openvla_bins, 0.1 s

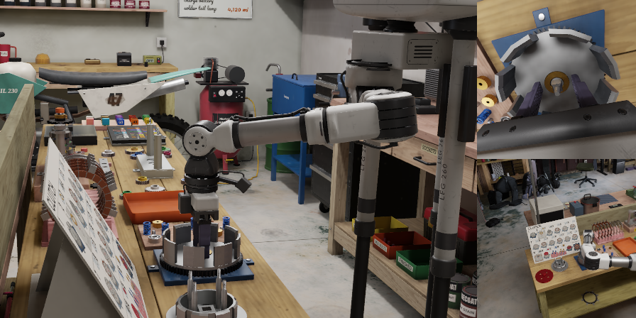R -75 178 1365, -2 98 22, 24 22 -95, 52. Base. Camera 511, 2 -98 -22

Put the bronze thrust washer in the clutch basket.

128 124 127 128 128 128 120 128 128 128
